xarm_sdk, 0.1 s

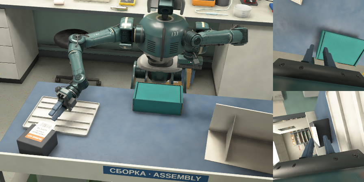R 718 -463 85, 84 -42 -34, -34 8 -94, 30. L 488 121 172, 9 0 -100, -3 -100 0, 30. Base. Camera 1801 -38 1013, -82 -5 -57, -8 100 3
right.set_servo_cartesian([717.5, -463.1, 85.2, -110.0, -4.1, -115.2])
right.set_gripper_position(232)
left.set_servo_cartesian([487.7, 121.5, 171.9, -179.9, -5.2, -1.5])
left.set_gripper_position(231)
base.move(0.0, 0.0, 0.0)

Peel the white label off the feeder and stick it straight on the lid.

right.set_servo_cartesian([717.4, -468.1, 84.2, -110.0, -4.1, -115.2])
left.set_servo_cartesian([487.5, 121.4, 172.2, -179.9, -5.3, -1.5])
